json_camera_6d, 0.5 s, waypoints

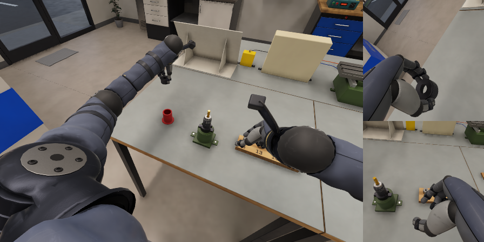R 181 52 487, -39 36 85, 69 -50 53, 19, tips 15 23 124, 15 70 125, 7 43 74, -10 40 66, -21 39 60. L -78 -206 801, 0 67 74, 58 60 -55, 35, tips 15 -20 124, 24 -70 125, 6 -71 126, -10 -43 56, -22 -42 51. Base. Camera 1453, 0 -68 -73
{"right": {"position": [0.181, 0.052, 0.487], "rotation": [-0.612, -0.789, 0.054, 0.686, -0.497, 0.531], "gripper": 0.019, "thumb": [0.015, 0.023, 0.124], "index": [0.015, 0.070, 0.125], "middle": [0.007, 0.043, 0.074], "ring": [-0.010, 0.040, 0.066], "little": [-0.021, 0.039, 0.060]}, "left": {"position": [-0.078, -0.206, 0.801], "rotation": [0.813, -0.430, 0.392, 0.582, 0.599, -0.550], "gripper": 0.035, "thumb": [0.015, -0.020, 0.124], "index": [0.024, -0.070, 0.125], "middle": [0.006, -0.071, 0.126], "ring": [-0.010, -0.043, 0.056], "little": [-0.022, -0.042, 0.051]}, "base": [0.000, 0.000, 0.000]}

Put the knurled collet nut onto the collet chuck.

{"right": {"position": [0.182, 0.052, 0.486], "rotation": [-0.612, -0.789, 0.053, 0.686, -0.497, 0.531], "gripper": 0.019, "thumb": [0.015, 0.023, 0.124], "index": [0.015, 0.070, 0.125], "middle": [0.006, 0.043, 0.073], "ring": [-0.010, 0.041, 0.065], "little": [-0.021, 0.039, 0.060]}, "left": {"position": [0.030, -0.132, 0.660], "rotation": [0.447, -0.655, 0.609, 0.894, 0.327, -0.305], "gripper": 0.021, "thumb": [0.016, -0.042, 0.119], "index": [0.022, -0.061, 0.123], "middle": [0.005, -0.060, 0.122], "ring": [-0.010, -0.043, 0.056], "little": [-0.021, -0.042, 0.051]}, "base": [0.000, 0.000, 0.000]}
